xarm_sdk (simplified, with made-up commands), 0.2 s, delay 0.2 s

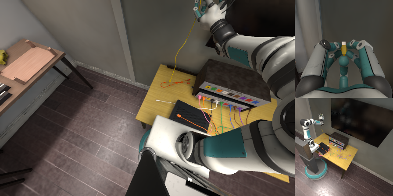R 638 204 1427, 72 65 25, 56 -33 -76, 23, tips 0 -24 147, 23 -7 147, 9 9 144, 12 -17 93, -11 -7 145. Base. Camera -3 210 1637, 39 16 -91, 37 -93 0
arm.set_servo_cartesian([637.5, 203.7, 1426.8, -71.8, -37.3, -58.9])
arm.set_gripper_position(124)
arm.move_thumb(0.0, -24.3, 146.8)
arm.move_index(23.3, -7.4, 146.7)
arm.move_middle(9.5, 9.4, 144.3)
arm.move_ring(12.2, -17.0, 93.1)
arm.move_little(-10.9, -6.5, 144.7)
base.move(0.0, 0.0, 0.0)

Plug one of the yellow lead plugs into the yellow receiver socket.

arm.set_servo_cartesian([638.0, 199.9, 1482.6, -70.5, -34.6, -62.3])
arm.set_gripper_position(44)
arm.move_index(23.4, -7.5, 146.7)
arm.move_middle(-2.0, -1.2, 135.0)
arm.move_ring(12.0, -16.7, 93.6)
arm.move_little(2.6, 1.6, 135.4)
base.move(0.1, 0.0, 0.0)
